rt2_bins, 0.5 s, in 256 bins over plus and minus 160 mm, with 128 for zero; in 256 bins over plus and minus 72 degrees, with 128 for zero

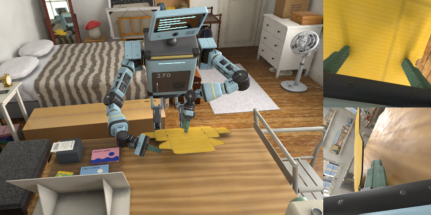R 686 -122 866, 36 92 -17, 60 -36 -71, 0. L 426 52 802, 41 -23 -88, -91 1 -42, 110. Base. Camera 1683 -152 1767, -84 4 -54, 7 100 -3

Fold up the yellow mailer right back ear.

0 128 151 128 128 128 128 255 129 128 132 128 142 128 0 128 128 128
